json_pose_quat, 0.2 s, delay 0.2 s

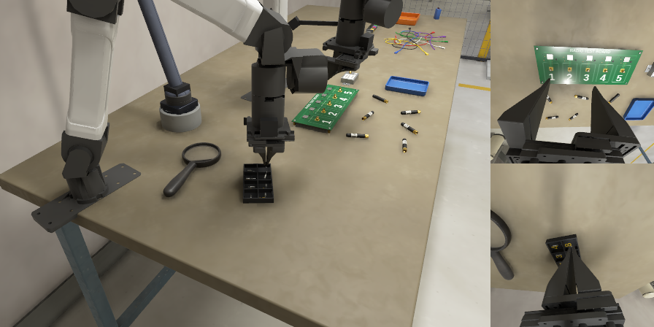R 292 -46 32, 8 -12 -99, 79 61 -1, 2. L 265 241 107, -3 4 -100, -1 100 4, 75. Camera 633 -535 436, -51 64 -57, 79 62 -2
{"right": {"position": [0.292, -0.046, 0.032], "rotation": [0.063, 0.439, 0.895, -0.035], "gripper": 0.002}, "left": {"position": [0.265, 0.241, 0.107], "rotation": [0.016, 0.004, -1.000, -0.022], "gripper": 0.075}}

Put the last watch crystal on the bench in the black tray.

{"right": {"position": [0.288, -0.048, 0.021], "rotation": [0.064, 0.440, 0.895, -0.033]}}
